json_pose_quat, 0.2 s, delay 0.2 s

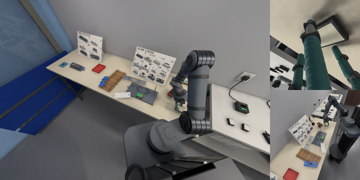R 238 -336 31, -37 -37 -85, 60 60 -52, 81. Base. Head -13 54. Camera 10 152 759, 58 -14 -80, -23 -97 0
{"arm": {"position": [0.238, -0.336, 0.031], "rotation": [0.104, -0.369, -0.889, 0.250], "gripper": 0.081}, "base": [0.000, 0.000, 0.000], "head": [-0.233, 0.935]}

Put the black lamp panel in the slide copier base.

{"arm": {"position": [0.239, -0.336, 0.028], "rotation": [0.103, -0.369, -0.890, 0.249]}}
